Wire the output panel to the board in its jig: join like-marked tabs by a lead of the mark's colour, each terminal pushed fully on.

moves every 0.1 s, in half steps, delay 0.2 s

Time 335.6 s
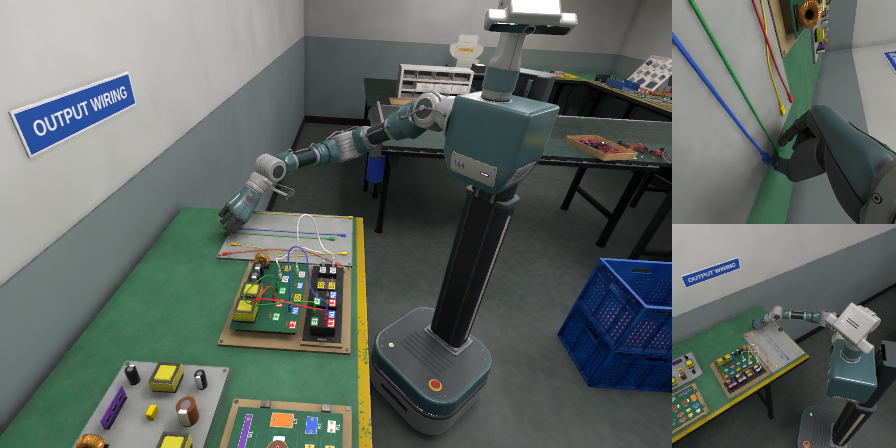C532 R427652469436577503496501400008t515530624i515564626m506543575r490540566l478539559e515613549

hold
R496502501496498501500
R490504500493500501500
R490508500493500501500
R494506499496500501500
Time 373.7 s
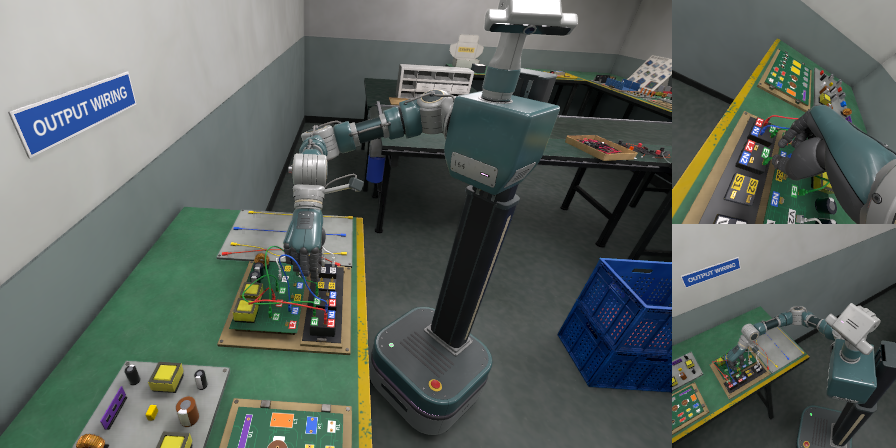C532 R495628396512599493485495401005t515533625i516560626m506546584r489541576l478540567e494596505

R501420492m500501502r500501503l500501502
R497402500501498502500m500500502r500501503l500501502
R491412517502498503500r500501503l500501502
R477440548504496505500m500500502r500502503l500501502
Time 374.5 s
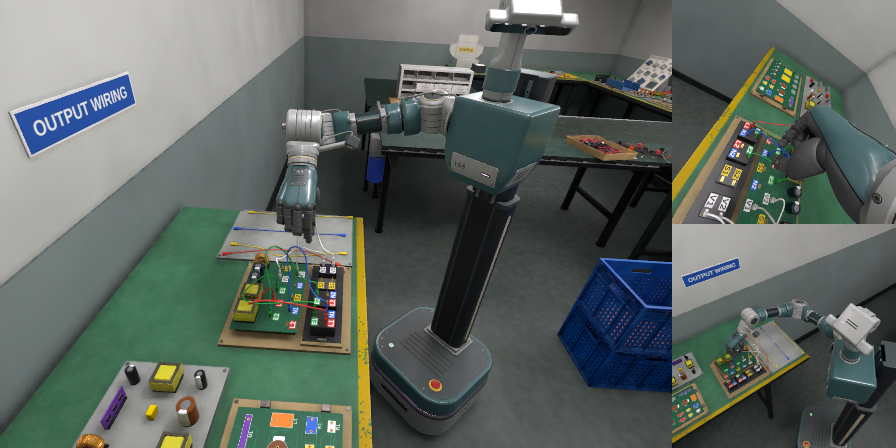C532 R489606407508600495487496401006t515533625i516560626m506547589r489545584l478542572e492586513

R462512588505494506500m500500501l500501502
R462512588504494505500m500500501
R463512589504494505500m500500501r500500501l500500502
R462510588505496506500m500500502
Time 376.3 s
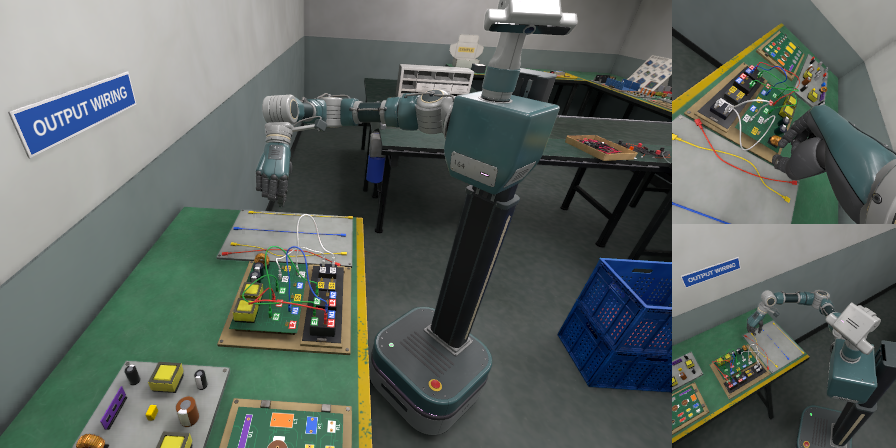C532 R471611445500600501495501400005t515533625i516560625m506547596r489545591l477543579e499582543

R483484439493510488500t501508498i501493498
R476480407491514485500t500503499i500498499
R478482396491514485500t500504499i500497499e473506410
R486488397493510491500t500506498i501495498m500500497r500500497l500500497
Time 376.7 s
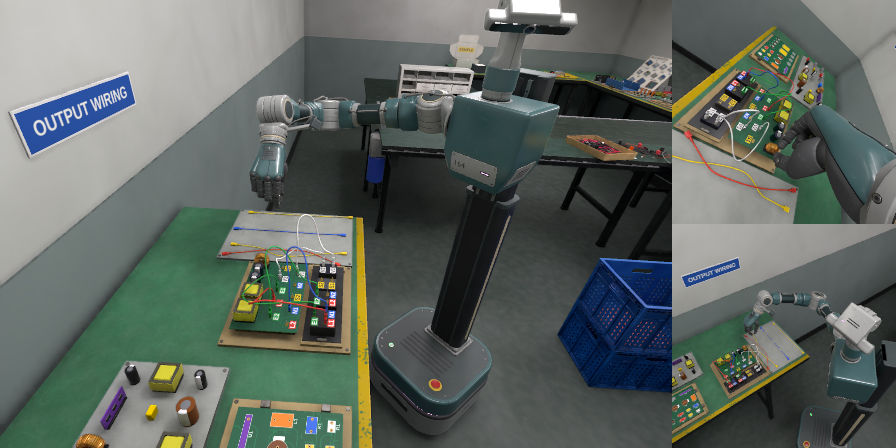C532 R468609434507600496489497401000t516538623i516555624m506544575r490540567l479539560e495585532

R492494398t501507498i501494498m500500497r500500497
R496500397m500500497r500500497l501500497
R496502394t500501500i500499500m500500497r500500497l501501497
R501518406t499494502i499506502m500500502r500500502l500500502
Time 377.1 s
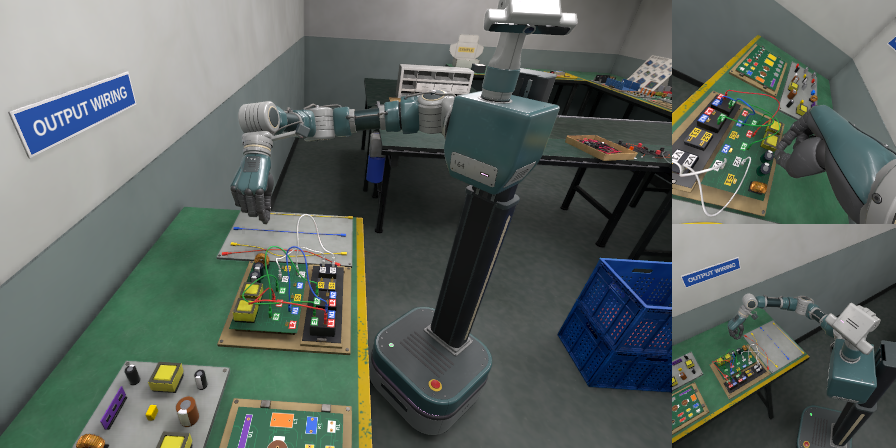C532 R465608412512599493485495401000t516541623i517553623m506544572r490540564l479540557e491585512

R503544429m500499503r500500502l500500502
R511572459
R524588482r500501501l500500501e509536498
R536590495r500501501
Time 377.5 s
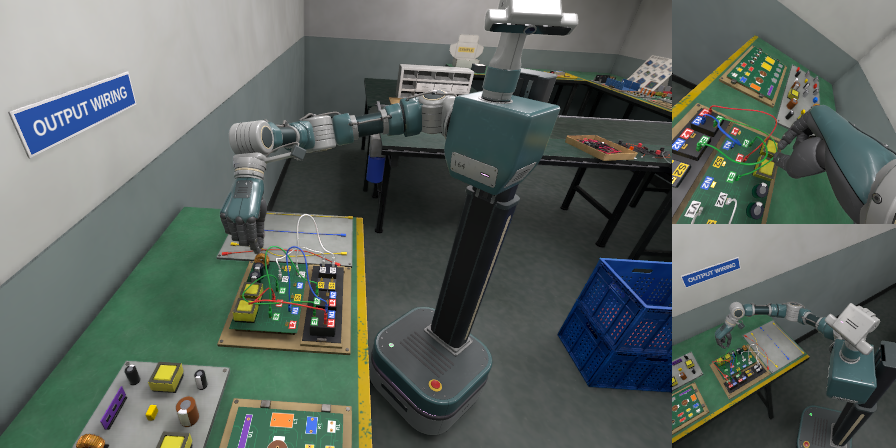C532 R466617396512599493485495401000t515536624i516558625m506544574r490539565l479540558e493588497

R548580496
R544566494r500500501l500499501
R525552496
R510536500
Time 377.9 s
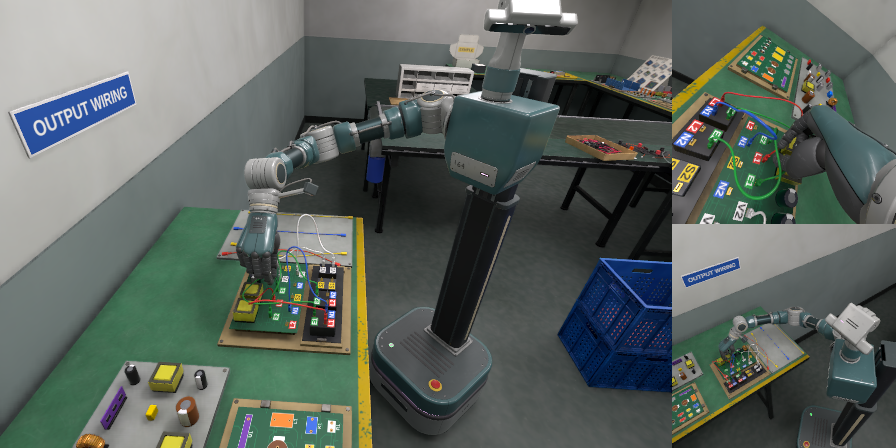C532 R473634395511599493485495401000t515535624i516558625m506543574r490540566l479539559e495596500

hold
R503502500
hold
hold
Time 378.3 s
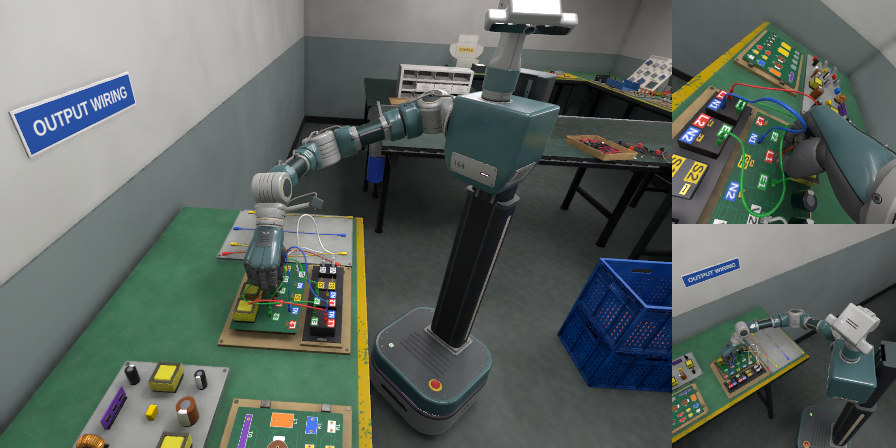C532 R474639395511599493485495401000t515535624i516558625m506543574r490540566l478539560e495598500

R497504500
R493510501
R493514501
R493514501
R497508500
hold
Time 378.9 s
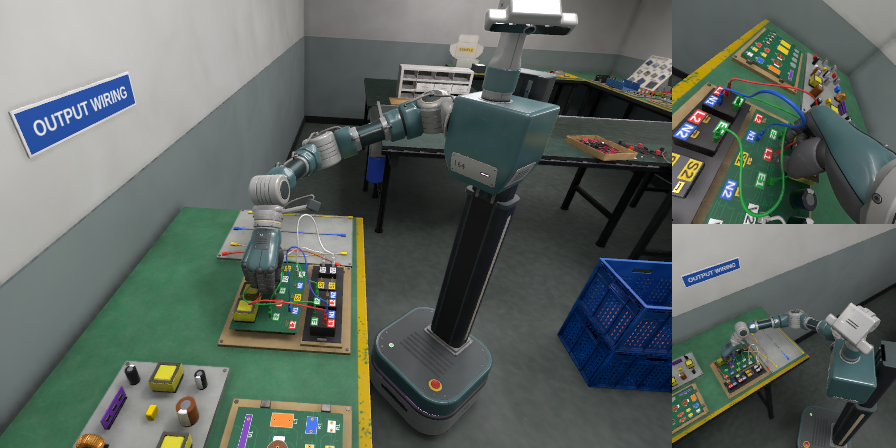C532 R473641395511599493485494401001t515535624i516558625m506543574r490540566l478539560e496599500

R503500500
hold
Rt500503500i500499501
Rt500505500i500497501
R500500500499500498500t500505500i500495500
Rt500505500
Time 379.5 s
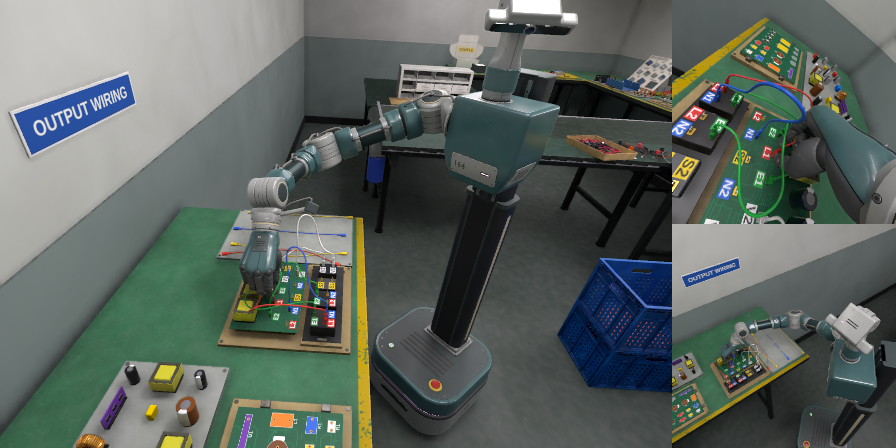C532 R472642395511599493485494401000t515537625i516558626m506543574r490540566l478539560e496599499

R503500500t501502499i501495499
Rt501507498i502491498m500500499r500500499l500500499
Rt501511496i502486496m500500497r500500497l501500497
R503502500t501512496i502485495
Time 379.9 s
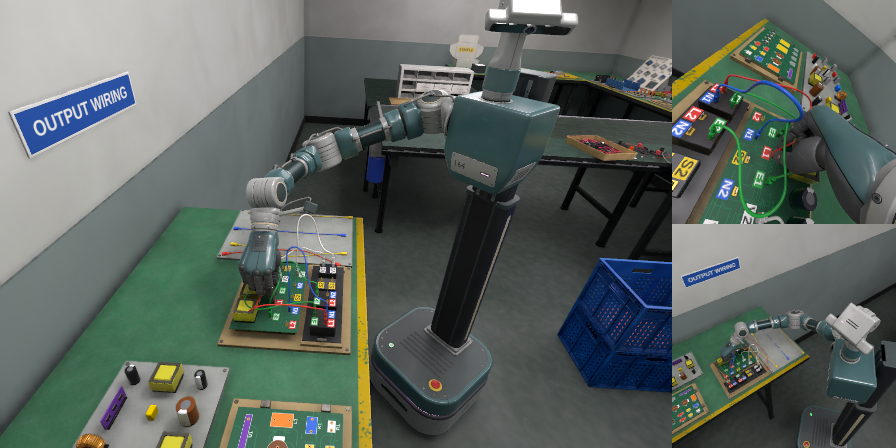C532 R472642395512599492485494401000t515539625i516556626m506543574r490540566l478539560e496600499

R503504500t501513496m500500497r500500497l501501497
R503506500m500500497r500500497l501501497
R503508500m500500497r500500497
Rm500500497r500500497l500500498
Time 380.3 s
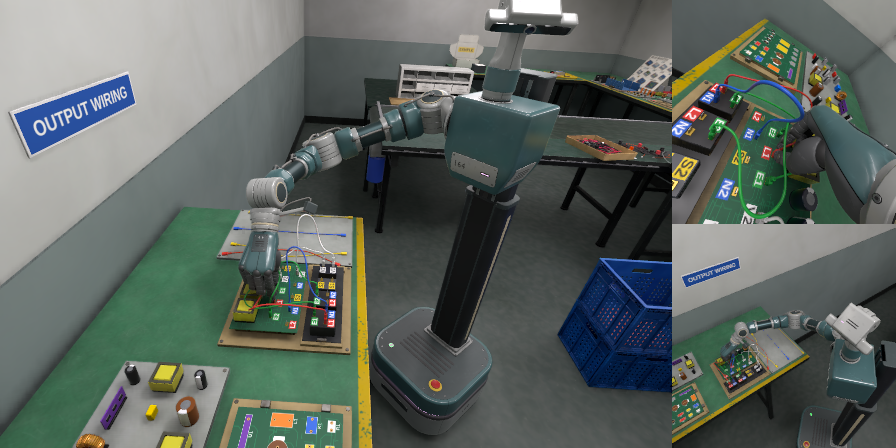C532 R472642395512599492485494401000t515540625i516555626m506543570r490540563l479539556e496600499

hold
Rm500500497r500501497l500500498
hold
Rm500500497l500501498
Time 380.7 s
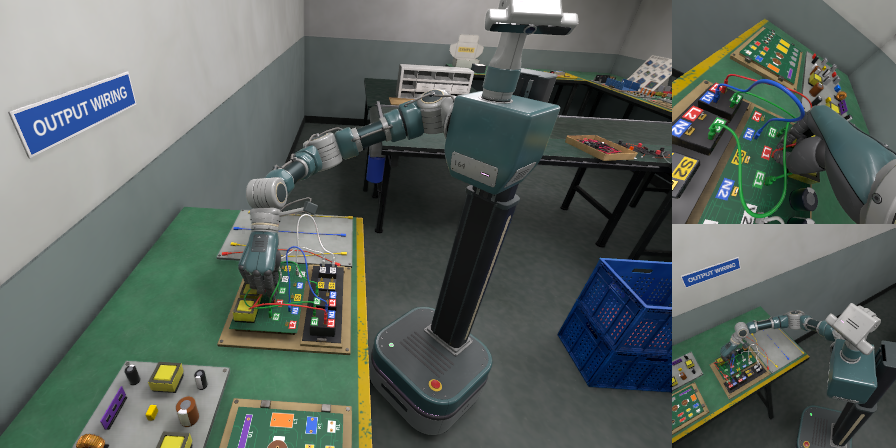C532 R472642395512599492485494401000t515540625i516555626m506544567r491540559l479540553e496600499

Rm500501498r499501499
hold
R504508502
R504512502m500501499r500501499l500501499
R504514502
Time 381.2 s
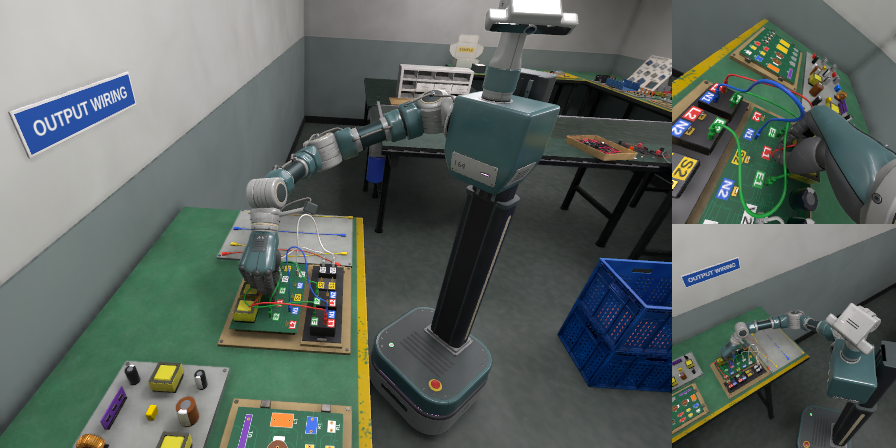C532 R472642395512599492485494401000t515540625i516555626m506545564r490541557l478541551e496600499

R504518502
R502522503
R502524503
R502526503
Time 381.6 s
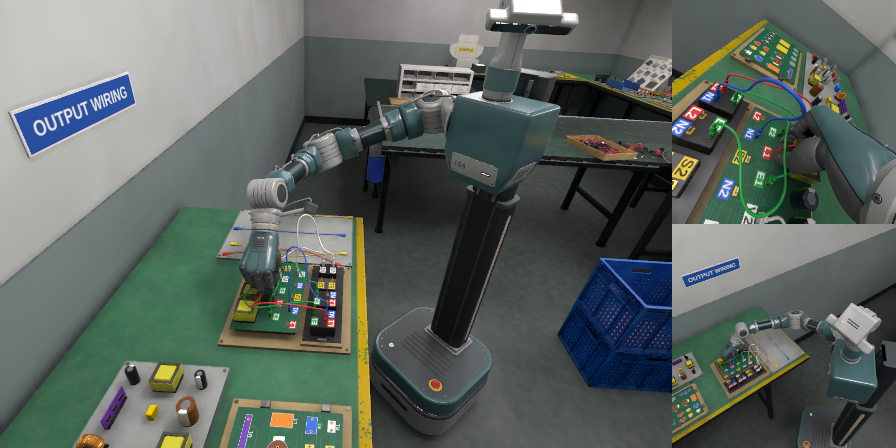C532 R472643395512599491485493401000t515540625i516555626m506546563r490542556l478542551e496600499

hold
hold
R504518502
R504510502
R503502500
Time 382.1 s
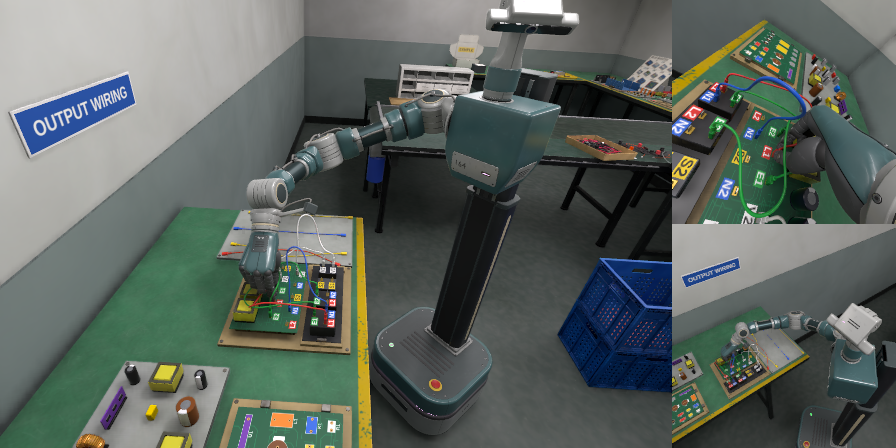C532 R472643395512599491485493401000t515540625i516555626m506546563r490542556l478542551e496600499

R503496500
R504494502
hold
Rt501510497i502489497r500501500
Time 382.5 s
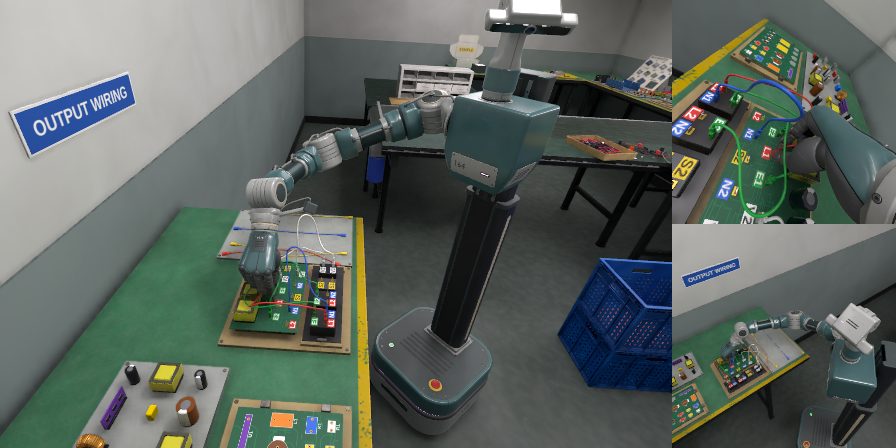C532 R472642395512599492485494401000t515540625i516555626m506546563r490542556l478542551e496600499

Rt501511496i502488496
Rt501508498i502490497l500500501
R503496500m500499502r500500501
R503494500t501509497i502489496l501499502
Rt501510497i501488496
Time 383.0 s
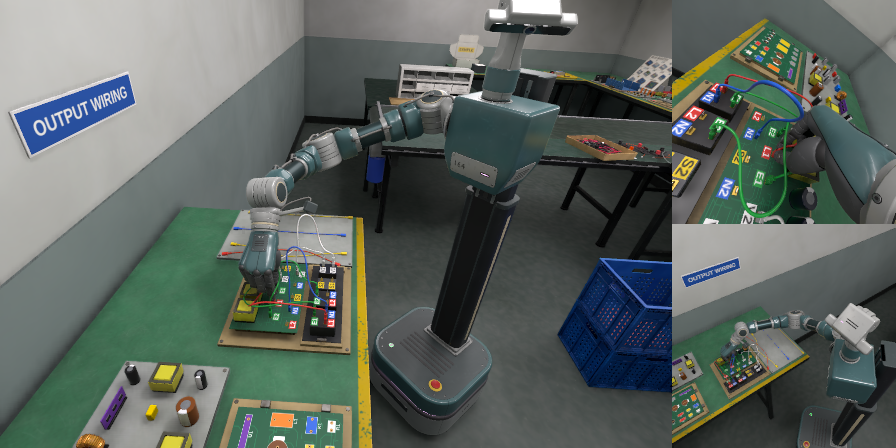C532 R472642395512599492485494401000t515540625i517555627m506545564r490543557l478542551e496600500

Rt501512496i501487495l501500500
Ri502486495m500500499r500500499l500501499
Rt502514496i503485495
Rt502513495
R503496500t502509497i502490497m500500501r500500501l501499501
R503498500t501500498i500498498m500500506r500497504l501497503
Rt500494499i498506499r500499505l501498507
R504498502t500493500m500500506r500499504
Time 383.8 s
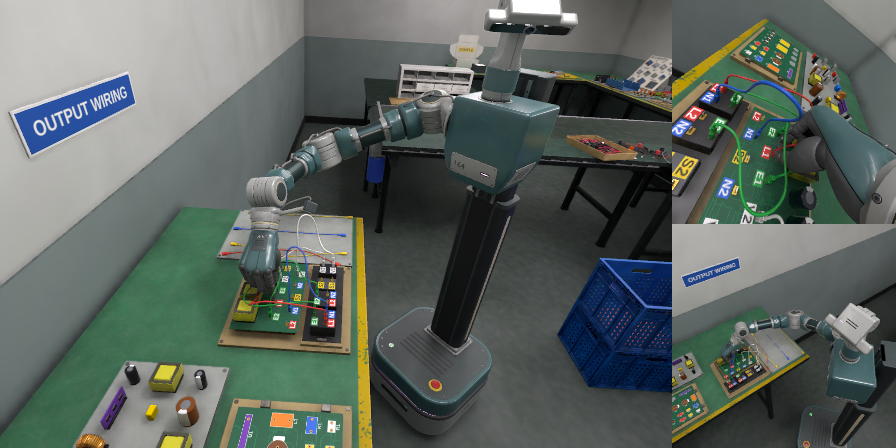C532 R472642395512599492485494401000t515540625i517555627m506545565r490542557l479541552e496600500

Rt500494500i499505499l500500504
Rt500497500i499501499m500500502r500500502
Ri499500500m500500502r500500502l500500502
Ri500500501l500500501
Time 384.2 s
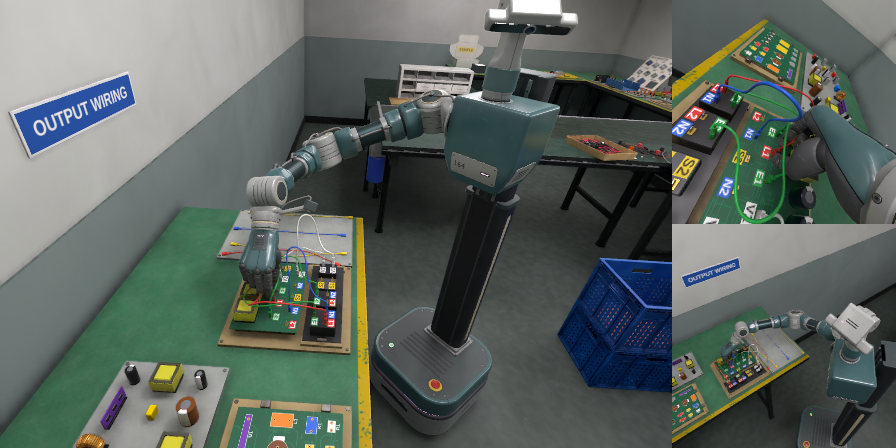C532 R472642395512599492485494401004t515533624i516561625m506545572r490541562l479539558e496600500

R503500500t500501500r500500502
Rm500499501
R503494500
R503482500r500499501
R502464496
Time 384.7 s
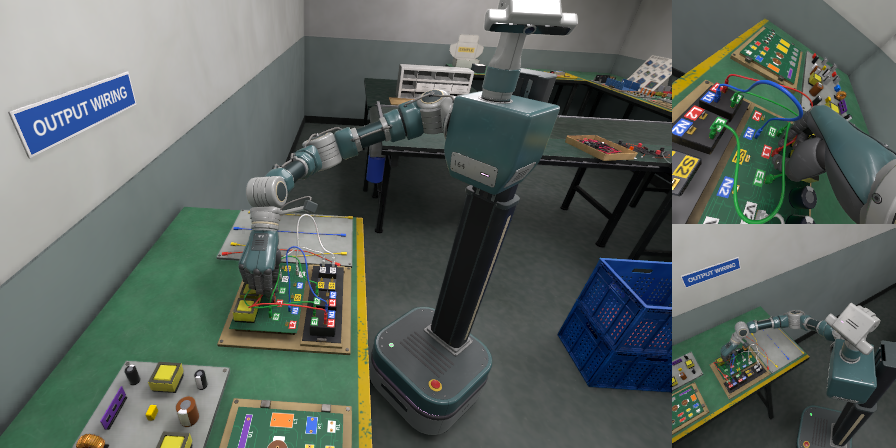C532 R472642395512599492485494401003t515534624i516561626m506544574r490541565l479539560e496600500

R502446493
R504450492
R504474495
hold
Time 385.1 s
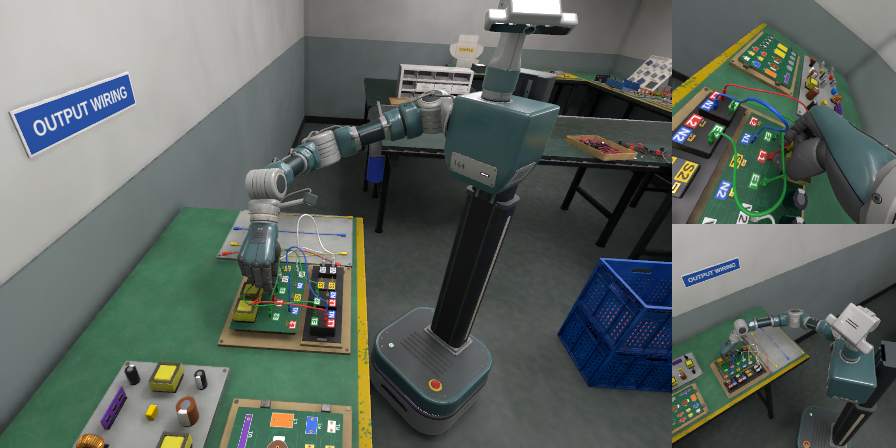C532 R472633394512599492485494401003t515534624i516561626m506544574r490540566l479539560e495596499

hold
R503498500
Rm500498500r499499502l501500502
Rm500501503r499500503
Rm500501503l500500502
Rm499501503r500500503l500500502
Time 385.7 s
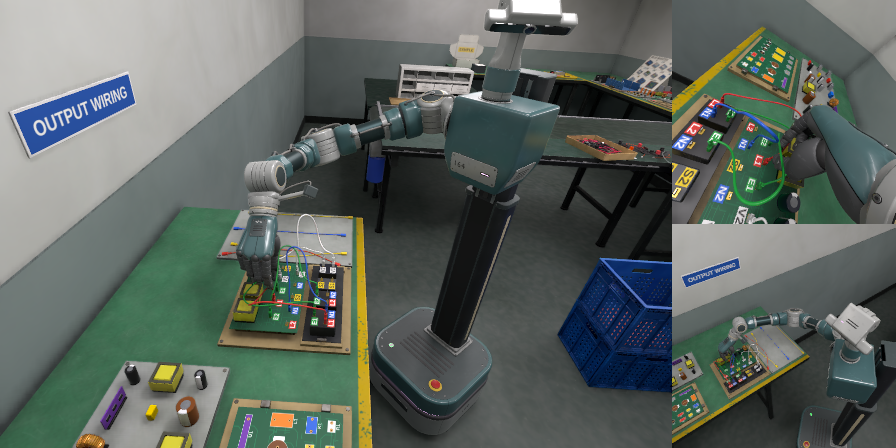C532 R472632394512599492485494401003t515534624i516560626m506543574r490539567l479539561e495596499

Rm499501503r500500503l500500502
Rm500501503l500500502
Rm500501503r500501503l500500502
Rm500501503l500500502
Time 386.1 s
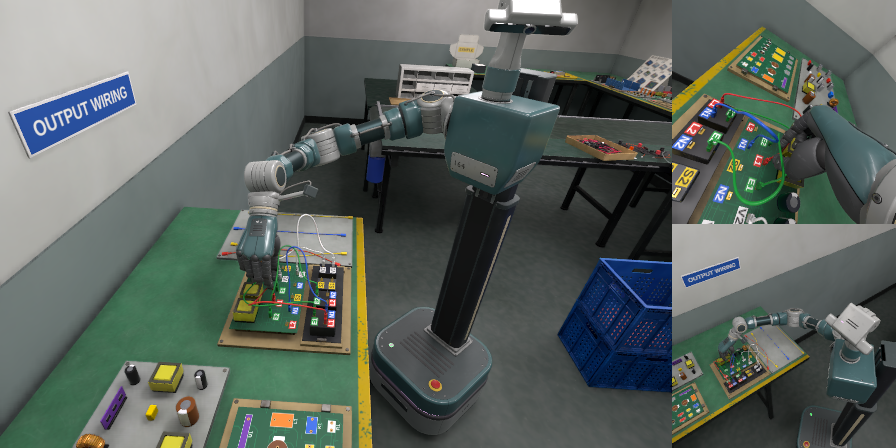C532 R472632394512599492485494401003t515534624i516560626m506544579r490539571l479539563e495596499

Rm500501503r500501503l500500502
Rm500501503r499501503l500501502
Rm500501503l500501502
Rm500501503r500501503l500501502
Rm500501503r500501503l500501502
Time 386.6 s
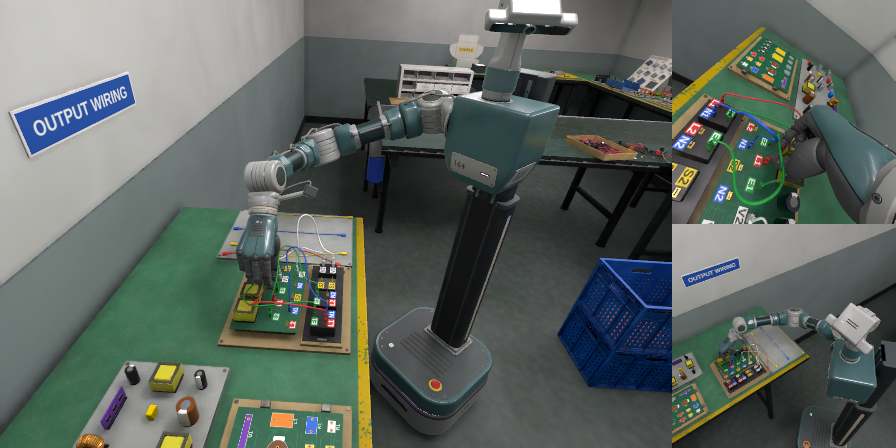C532 R472632394512599492485494401004t515534624i516560626m506546584r489541576l478540567e495596499

R502484499m500501503r500501503l500501502
R502444493r500501503l500501502e491470489
R501410492m500501502r500501503l500501502e488454484
R502396496501498502500m500500502r500501503l500501502e489450486
R504406512r500501503l499501502
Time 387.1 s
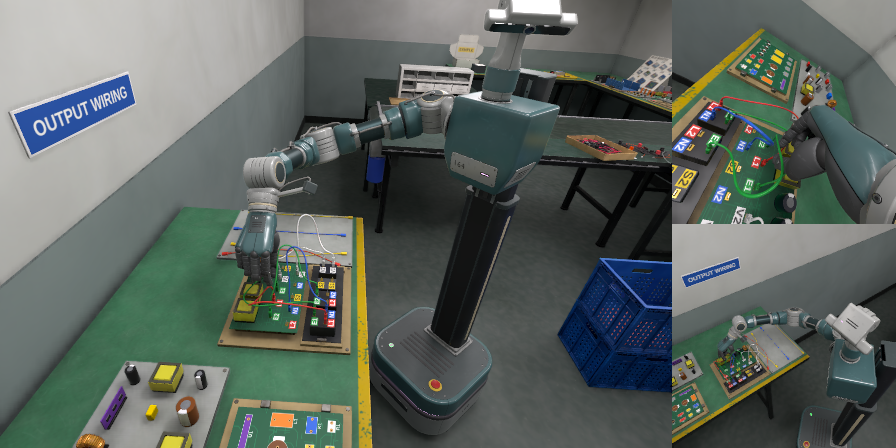C532 R471624393512599492485494401005t515534624i516560626m506547587r489542580l478541569e493590497

R504428545502498503500m500500502r500502503l499501502
R502458577504496505500r500502503l500501502
R501486596505494506500m500500502r500502503l500501502
R504506600505494506500r500501502l500501502
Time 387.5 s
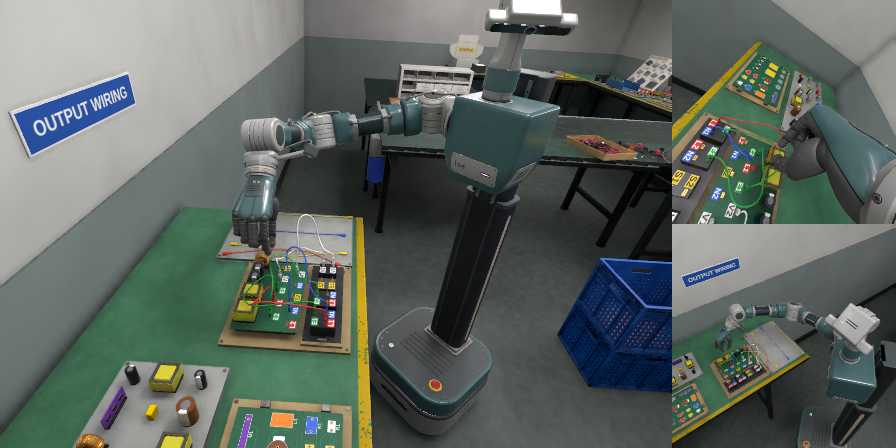C532 R472607399510599493486495401005t515534624i516560626m506547590r489544584l478542572e491584503

R506512599505494506500r500500502l500501502
R505514598505494506500m500500502l500501502
R503514599505494506500r500500501
R503512599505494506500r500500501l500500502e523488591
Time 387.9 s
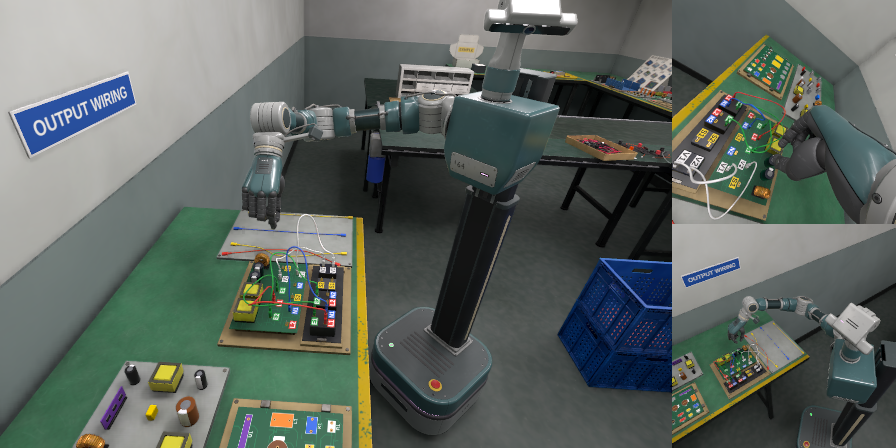C532 R471608421505600497491497400005t515534624i516560626m506547591r489545587l478543574e493585523

R503512599505494504500m500500502r500500501
R504510583505494504500r500500501
R503506546r500500501l500500501
Rm500500502r500500501l500500501
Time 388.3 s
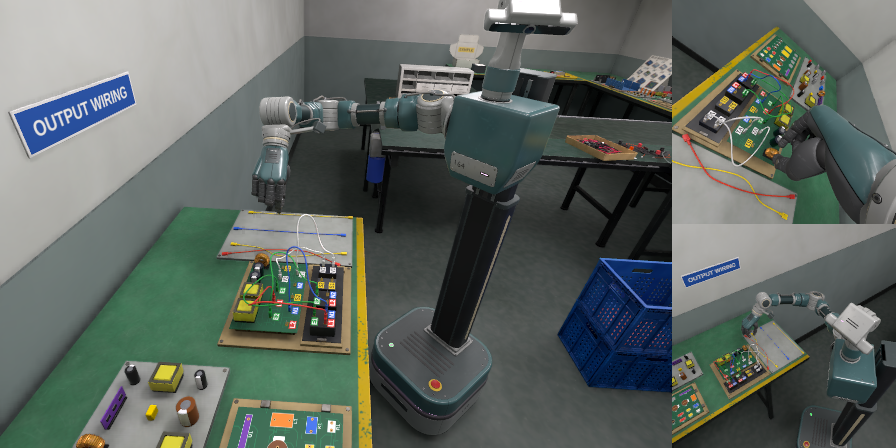C532 R471611442501600500495500400005t515534624i516560626m506547594r489545588l478544577e498582541

Rr500500501l500500501
R503498498r500500501l500500501
Rm500500502r500500501l500500501
Rr500500501l500500501
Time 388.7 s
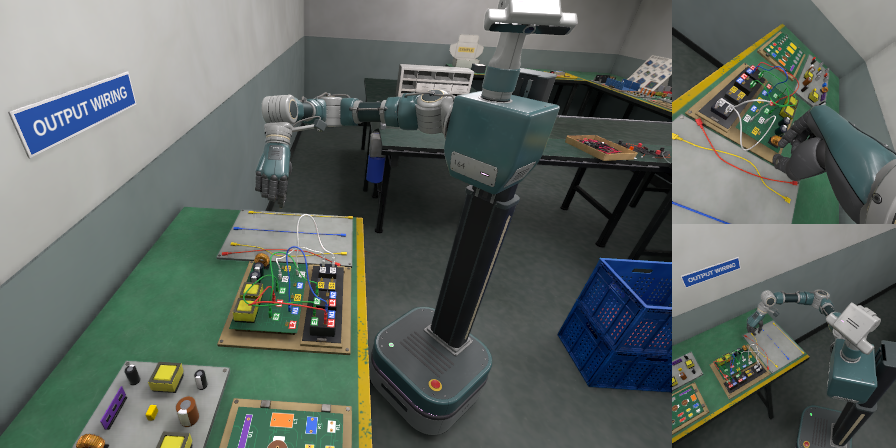C532 R471611445501600501496501400005t515534624i516560626m506547596r489545589l478543578e499582542

R499500498500500503500r500500501l500500501
R487506493496496508500m500500502r500500501l500500501
R471516485492490519500r500500501l500500501e502522496
R454526480488486530500r500500501l500500501e504536492
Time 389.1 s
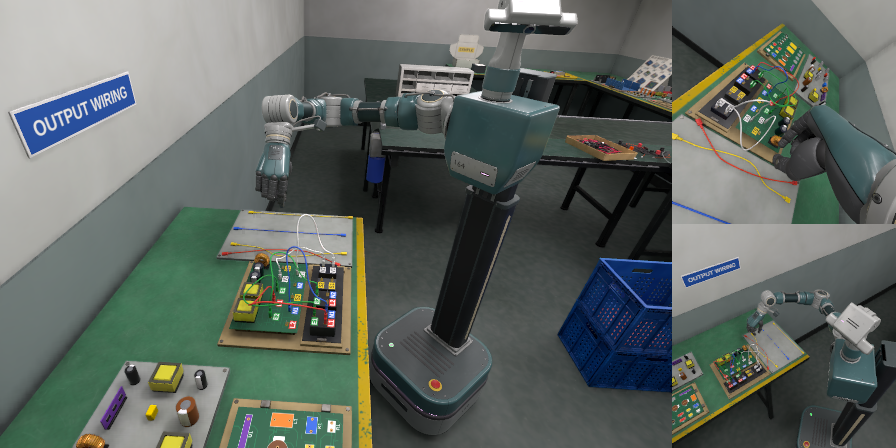C532 R471612445499600501497500400005t515534624i516560626m506547598r489545590l478543579e499582542

R441538480488482537500m500500502r500500501l500500501e507550489
R428544485490482546500r500500501l500500501e510558487
R423552492491484550500r500500501l500500501e517566489
R424554503495486549500m500500502r500500501l500500501e521564494
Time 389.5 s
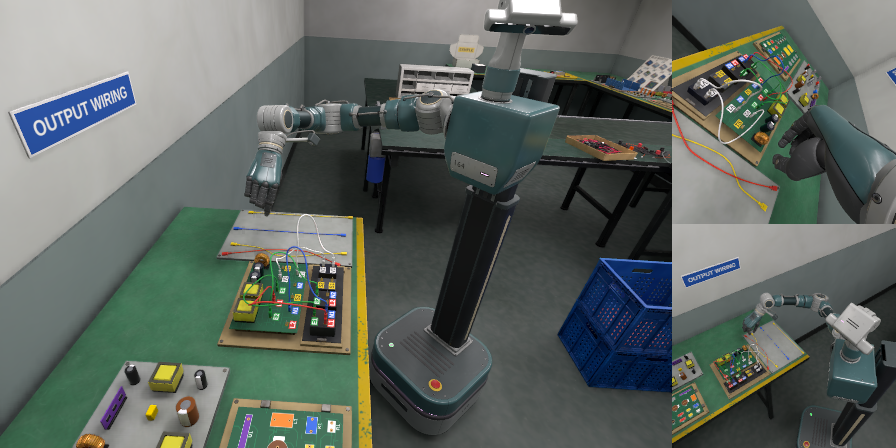C532 R459618441477597491509493401005t515534624i516560626m505547601r489545592l478543580e500592540

R430556514498490547500r500500501l500500501e523558497
R440550521502492542500r500500501l500500501e523550500
R456540521504494532500m500501502r500500502l500500501e521540501
R475526517503498520500l500500501e513526500
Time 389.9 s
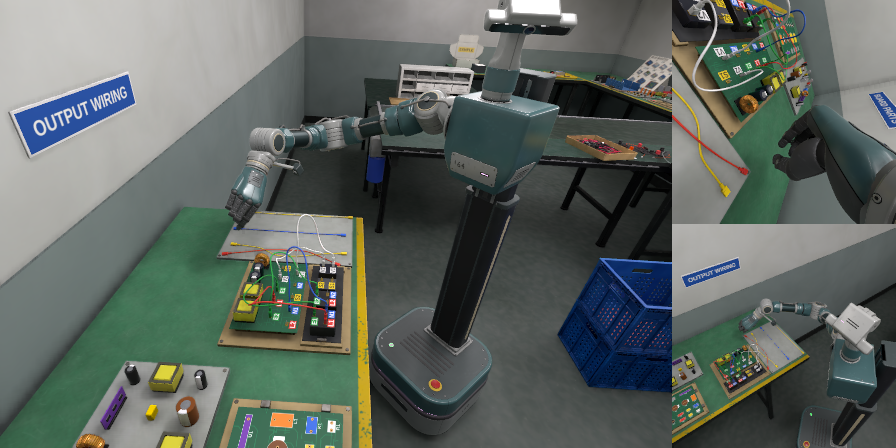C532 R441629442447584485520495402005t515534624i516560626m505547603r489545593l477543582e504604539

R491512507502500509500l500500501
Rt500499500m500500502r500500502l500501501
Rl501501501
Rl501501501
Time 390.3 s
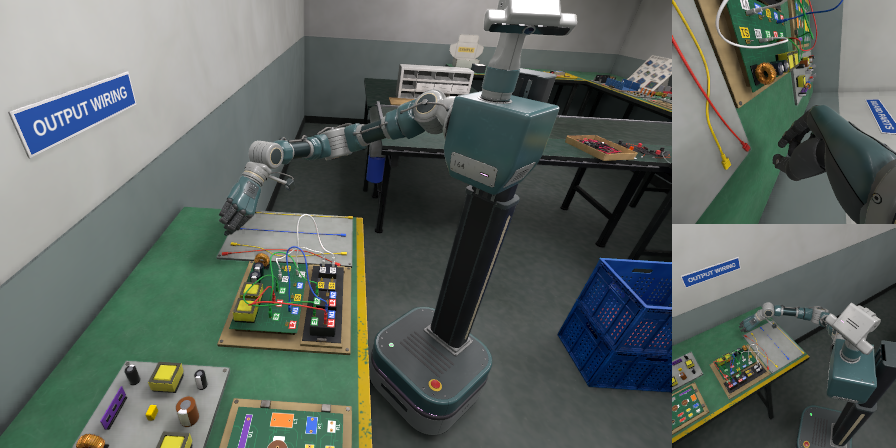C532 R435634445438577486522500403005t515534624i516560626m505548605r489545595l477543583e506607539

Rm500501502r500500501
Rr500500502l501500501
R504502499t500504500i500495499m501494480r502494478l503495480
R504512499m501496467r501495469l503495476
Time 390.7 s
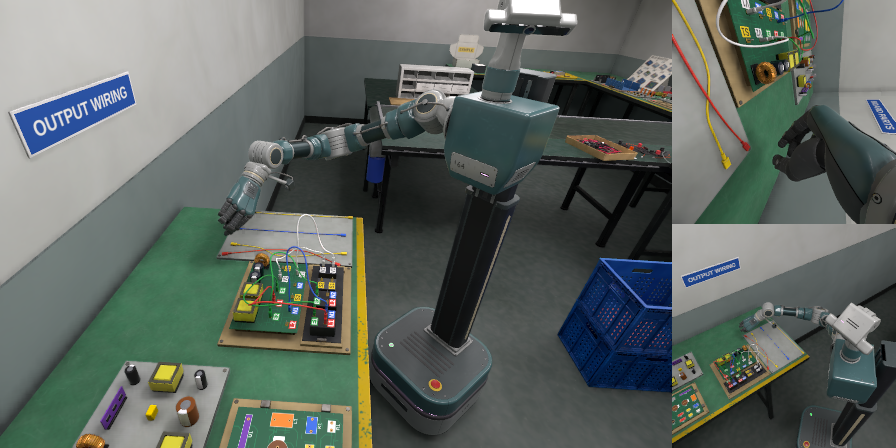C532 R435634445438577486522500403006t515533624i516561626m505548607r489545597l476544584e506607539

R504524499t500501500i500499500
R504528499t500501500i500501500
R504528499t501505499i501496499m500500497r500500497l500500498
R506526498t500501500i499500500
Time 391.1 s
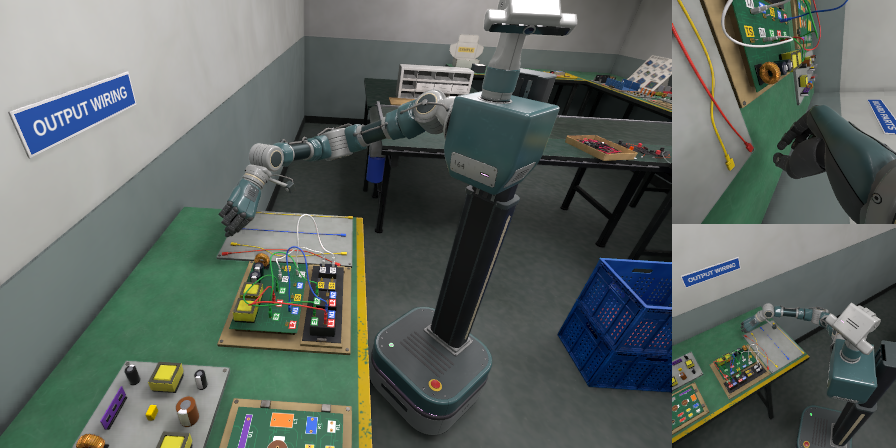C532 R436638445438577486522500403000t515536624i516557625m506544575r490540568l479539561e507609539

R506526498t500503499i500497499r500500499
R504528499t501506498i501494498m500500497r500500497l500500498
R504524499t501509497i502491497l501500497
R504512499m500500497r500500497
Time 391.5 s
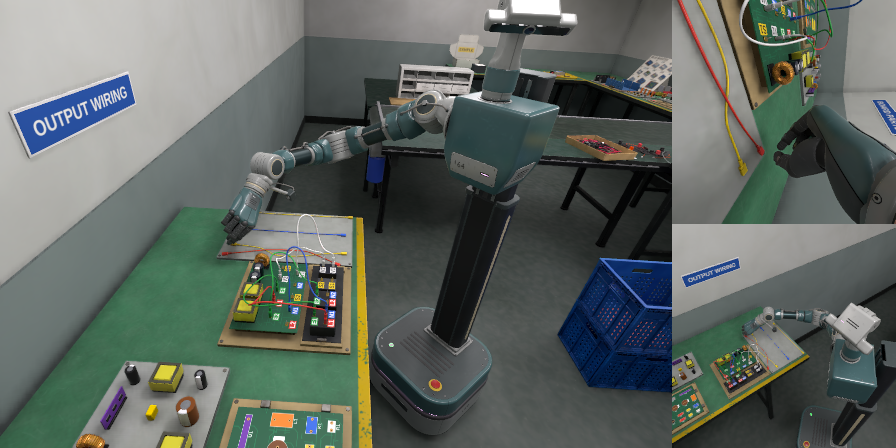C532 R436644445438577486522500403000t515539623i516554625m506543574r490540566l479539559e508611539

R503502500t500501500i500499500m500500497r500500497l501501497
Rt500496501i499504501m500500503r500500503l500500503
Rt500500501i499500500m500500503r500501502l500500502
Rt499498501i499503501m500500502r500500502
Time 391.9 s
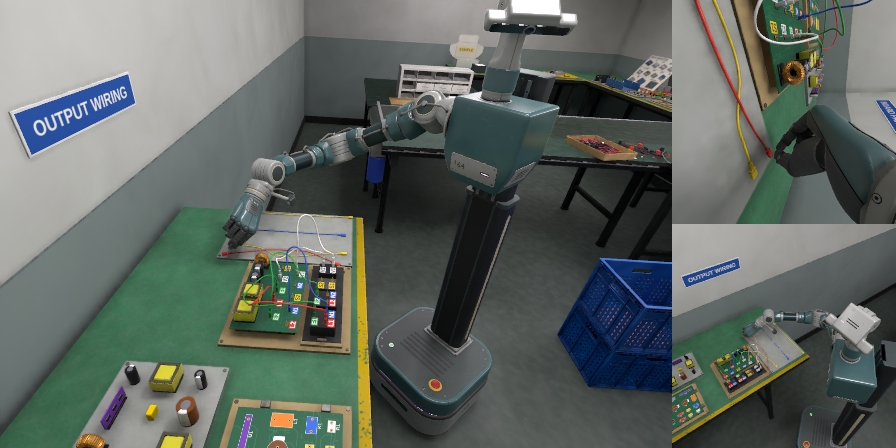C532 R436647445438577486522500403000t515540623i517553625m506544570r490540563l479539556e508612539

Rt500499501m500500502r500500501l500500501
R502496499
Rm500500501
hold
hold
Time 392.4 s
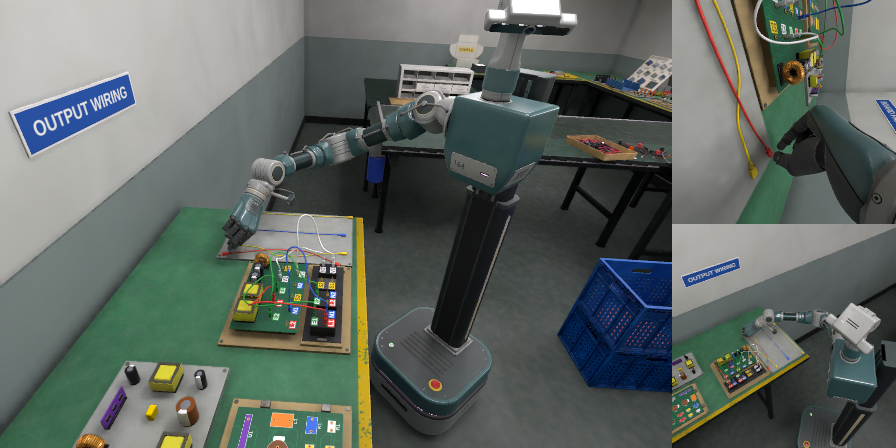C532 R436646445438577486522500403000t515538625i516556625m506543574r490540566l479539559e508612539

R504510499
R504520499
R501522502
R494518502500504500500
R488510501500510500500
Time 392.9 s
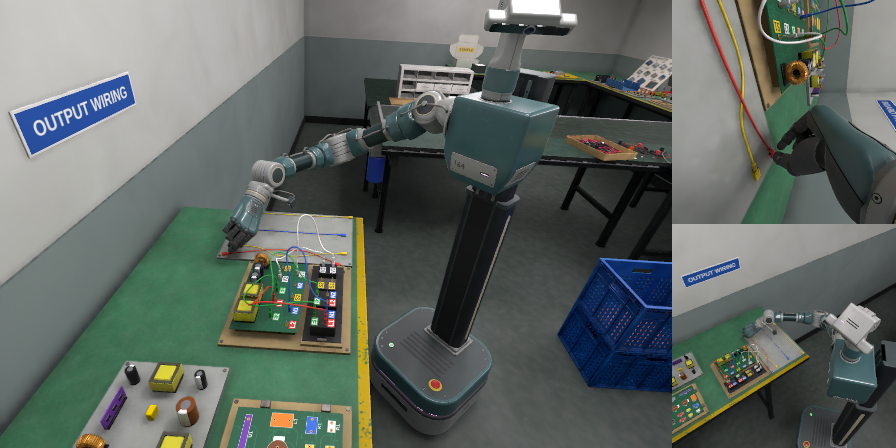C532 R436649444438577486522500403000t515538625i516556625m506543574r490540566l479539559e509613538

R481502502498514501500
R477498503500516503500
R474498502501516502500
R476498501500516500500
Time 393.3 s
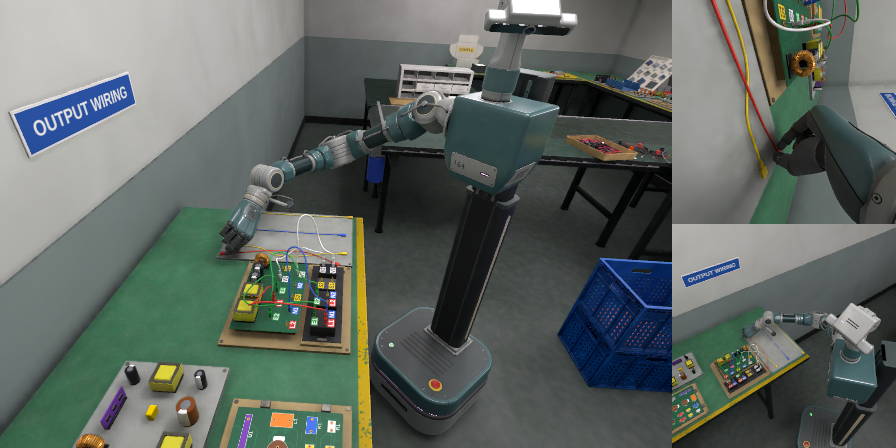C532 R432651445436577490515500401000t515538625i516556625m506543574r490540566l479539559e509614536

R478498502500516500500
R487498503500510500500
hold
hold
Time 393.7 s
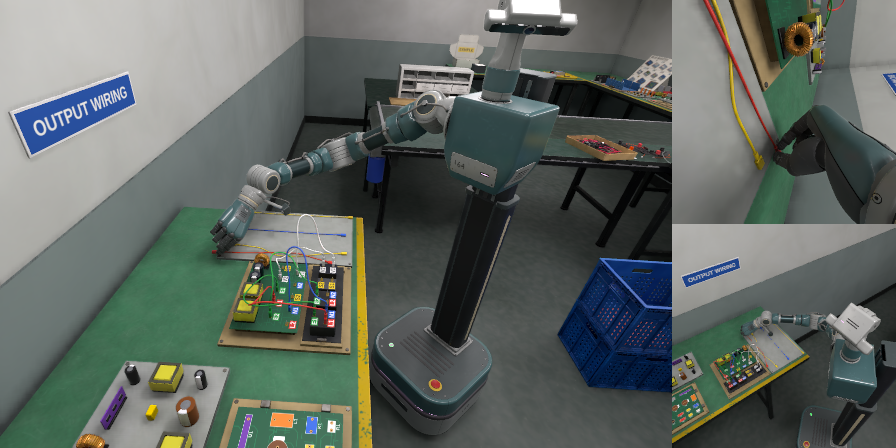C532 R427651446436577498503500400000t515538625i516556625m506543574r490540566l479539559e508615533

hold
Rt500499500i500501500
Rt500493500i499507500
Rt500492500i499508500
